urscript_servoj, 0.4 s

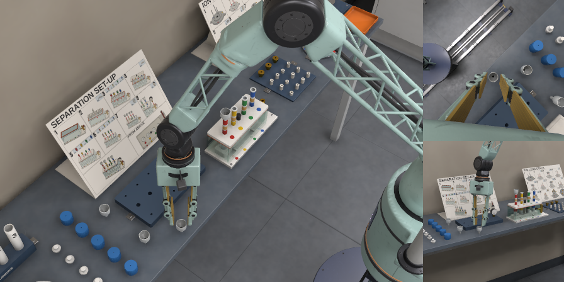R joints -33 42 111 24 30 64, 595 442 77, -12 16 -98, 80 60 0, 41. Torso joints 160. Camera 30 1064 1492, 37 -50 -78, -80 -60 1
servoj([-0.5684, 0.7382, 1.9417, 0.4207, 0.5173, 1.1171])
rq_move(196)
set_torso([0.160])

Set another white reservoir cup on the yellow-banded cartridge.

servoj([-0.5700, 0.7539, 1.9454, 0.4373, 0.4976, 1.1002])
